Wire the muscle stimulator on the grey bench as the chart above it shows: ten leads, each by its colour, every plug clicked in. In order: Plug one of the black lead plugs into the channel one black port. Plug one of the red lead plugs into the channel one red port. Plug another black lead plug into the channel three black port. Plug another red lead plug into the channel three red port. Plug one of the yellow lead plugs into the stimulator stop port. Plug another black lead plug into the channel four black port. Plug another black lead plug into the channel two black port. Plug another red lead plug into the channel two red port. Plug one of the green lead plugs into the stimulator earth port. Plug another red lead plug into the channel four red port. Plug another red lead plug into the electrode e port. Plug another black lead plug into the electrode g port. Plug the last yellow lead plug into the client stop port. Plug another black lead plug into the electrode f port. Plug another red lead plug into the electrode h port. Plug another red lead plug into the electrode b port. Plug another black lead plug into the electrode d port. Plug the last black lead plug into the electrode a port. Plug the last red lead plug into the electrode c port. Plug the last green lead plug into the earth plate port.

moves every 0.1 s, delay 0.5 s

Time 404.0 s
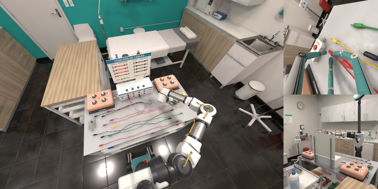C557 R595741376573564521438576481020t500478699i512507700m489506699e608660310

Ri499500500
Ri499501500m499501500
Ri498502500m499502501
Ri499503500m498503501
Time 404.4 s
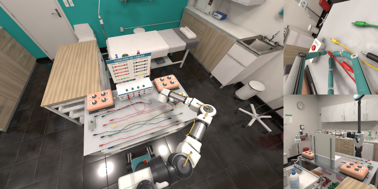C557 R596743377573564521438577482020t500478699i512506699m489506699e608661310

Ri495502501m504500501
hold
Ri495502501m504501501
Ri495501500m505501500
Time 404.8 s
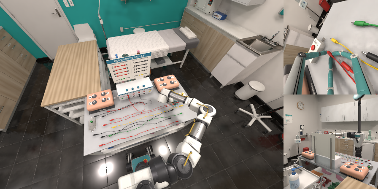C557 R596743377573564521438577482019t500478699i511506699m489506699e608661310

Ri495500500m506500500
Ri494499499m507500499
Ri497498498m504498498
Ri496497498m505498498
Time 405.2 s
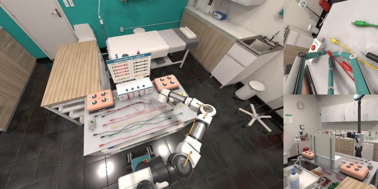C557 R596743377573564522438577482016t500478699i508505701m491505701e608661310

Ri494497498
Ri492498497m508499497
Ri491499497m509499497
Ri491500497m509500497
Ri490501497m510501497
hold
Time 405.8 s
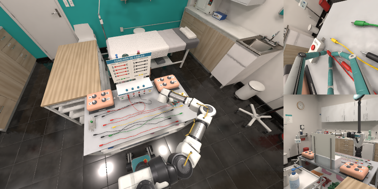C557 R596743377573564521438576481014t500478699i509503700m492503700e608661310

R499498499
R499497499
R498495499
R496489501
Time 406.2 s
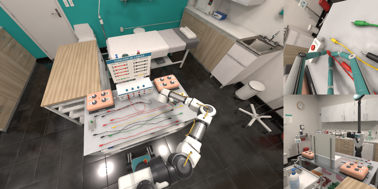C557 R596743377573564521438576481014t500478699i508503700m492503700e608661310

R491482503501499500500
R483474507501495500500e495489504
R476469509500492500500
R476471508500490500500
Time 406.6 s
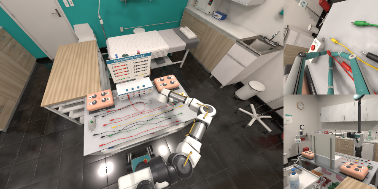C557 R596743377573564521438576481014t500478699i508504700m492505700e608661310

R480477505500491500500
R488486502500493500500
R493492501
R497496500
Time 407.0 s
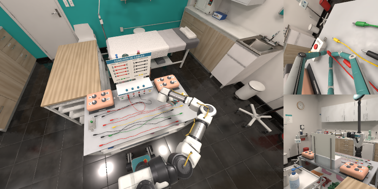C557 R593738378573564524439576480014t500478699i508505700m492505700e606658311

hold
hold
hold
hold
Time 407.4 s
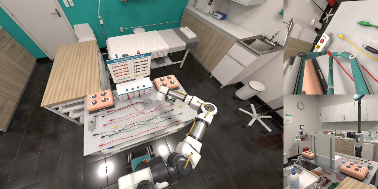C557 R587731381570565531441576474014t500478699i508505700m492505700e606655311

hold
R500498499
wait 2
R495495499500498500500
R489492499500494499500
R479485500501489499500
R469480501501483500500
R461476500500479500500
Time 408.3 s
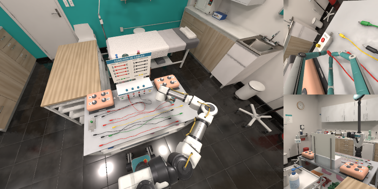C557 R586730381570565531441576474014t500478699i508505700m492505700e606655311

R456476499500477500500
R453476499500476500500e499488499
R451479498500475500500
R450480497500475500500
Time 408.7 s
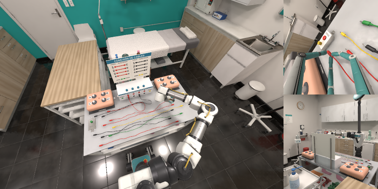C557 R581727382566564539444577468014t500478699i508505700m492505700e606654311

R449483496500474500500
R449484496500474500500
R449486496500475500500e500494500
R449488495500475500500e500492500
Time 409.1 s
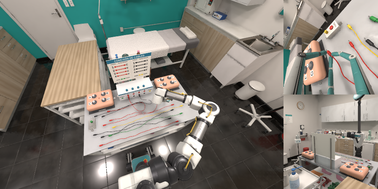C557 R565720384554564555455577454014t500478699i508505700m492505700e606650311

R448491495500475500500
R448493496500475501500
R448495496500474501500
R449498497500474501500
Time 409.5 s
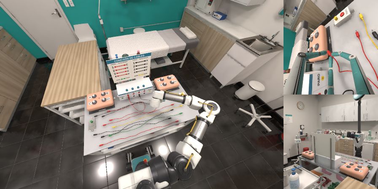C557 R548715384536564568470577443014t500478699i508505700m492505700e605648311

R449501497500474500500e497502502
R449504498501475500500e497500503
R449508500501475501500
R452514501500477501500
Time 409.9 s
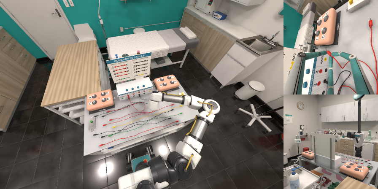C557 R530713383516564575487576437014t500478699i508505700m492505700e603646312

R455520502500479501500
R460524505500484500500
R467525506500489500500
R475521504500493500500e485508511
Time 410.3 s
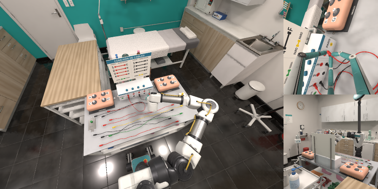C557 R511715383494564576506577436014t500478699i508505700m492505700e601646314

R484516503
R491508501
hold
hold
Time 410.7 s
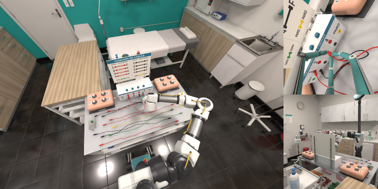C557 R497722385479564573518576438014t500478699i508505700m492505700e596650318

hold
hold
hold
hold
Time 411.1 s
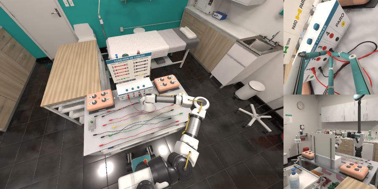C557 R493725385477565573520576439014t500478699i508505700m492505700e594650319

R499498500501502500500
R499498501501503500500
R498497502501504500500
R497497504501504500500
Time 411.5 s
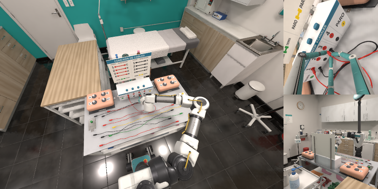C557 R493726385477565573520576439014t500478699i508505700m492505700e594650319

R497498505
R497499506
R497500505
R496501503
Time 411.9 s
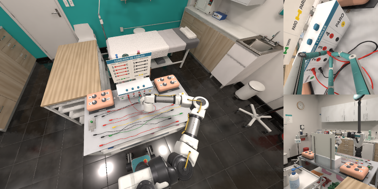C557 R493725386478564574518577439014t500478699i508505700m492505700e593650320

R496502502
R496502502
R497501503
R498499503
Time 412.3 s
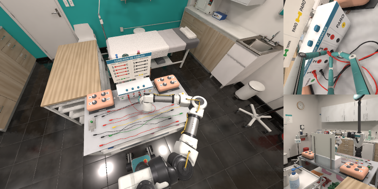C557 R493725388480564575517577439014t500478699i508505700m492505700e591651321

R499498504
R499497504
hold
R499498502500500500500
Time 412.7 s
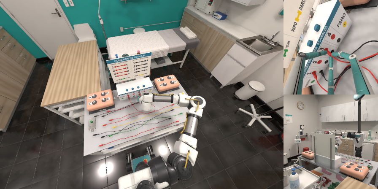C557 R491726389480564575517577439014t500478699i508505700m492505700e589651322

hold
hold
hold
R498498502
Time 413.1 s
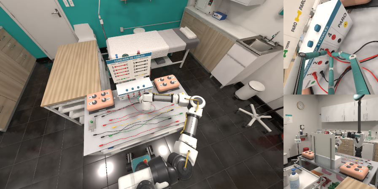C557 R491726390480564574517577438016t500478699i508506700m493507700e589651322

R497497503
R496496505
R496496507
R496496508
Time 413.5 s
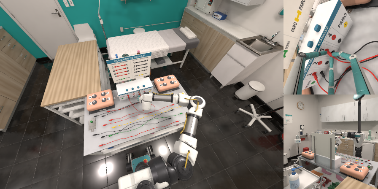C557 R491726390480564574517577438016t500478699i508506700m493508700e589651322

R496496508
R496496510i494496498m506496498
R495496511i494494498e495497502
R495495512m505493498
R496495512
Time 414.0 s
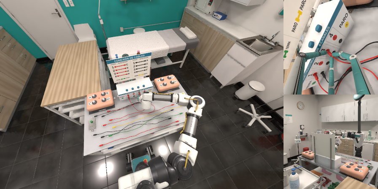C557 R491726392480564574517577438017t500478699i508508700m493509700e588651323

hold
R497496508
hold
hold
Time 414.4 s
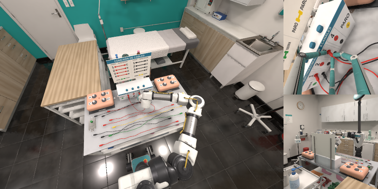C557 R490725394480565574517576438021t500478699i509511701m493512700e587650324

R497498506i496495499m502495499
R498499504i499500500m500499500
R499500501t500499500i501500500m499500500
R500501497t500497500i501499500m498500500
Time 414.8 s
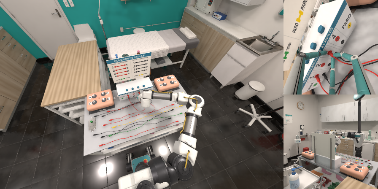C557 R489724395481565573517576437023t500478699i509513701m493513700e586650324

R502501492t500496500i501499500m498499500
R503499488i501500500
R504493482500499500500t500499500m499500500
R504487478499498500500t500502500i503500500m496499500
R502480474497494499500t500503500i505498499m493498499
R500476470495490498500t500504500i505497499m494497499e521485486
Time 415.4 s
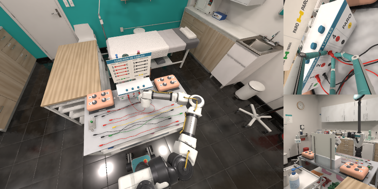C557 R490725394480564574517577438026t500477699i511514701m492515700e587650323

R495476466492485497500t500504500
R490478465491481496500i501498500m498498500
R485482464490478495500
R482485465490477495500
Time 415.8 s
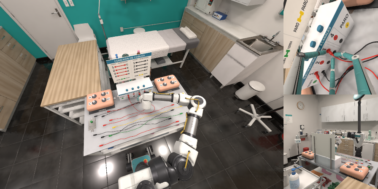C557 R491723388479564574517576438028t500476699i513514701m489514700e591649321

R479488465491476495500
R478491464492476495500
R476494464493476495500e497497501
R474496463494475495500e495497503
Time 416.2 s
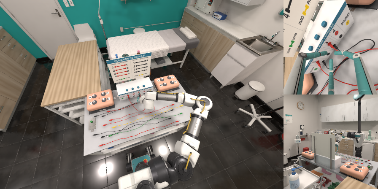C557 R489716377470571564531570436026t500481699i517510700m484510699e597644317

R473498463496475496500
R472501463497474497500
R472503463498474498500
R472505463499474500500
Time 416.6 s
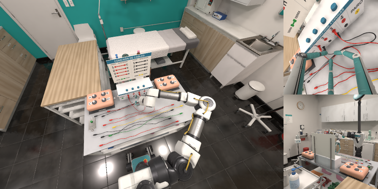C557 R482714365460579547552561440026t500481699i517510700m483510699e597642316

R472507463500475502500
R472509464501475504500
R473511465502475506500
R473513466501475507500e497523505
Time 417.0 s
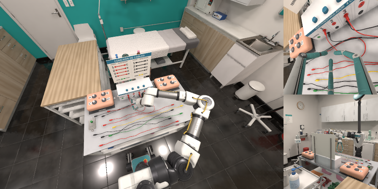C557 R473714352453583531570556455026t500481699i517510700m483510699e593642318

R473514467501476509500
R474516469501476510500
R475518471500477511500
R475520472499477512500
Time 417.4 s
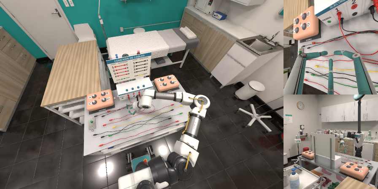C557 R463716339445582516579557477026t500481699i517510700m483510699e591647321

R476522473499478512500
R476524474499480512500
R477526475499484509500
R479526477499488507500
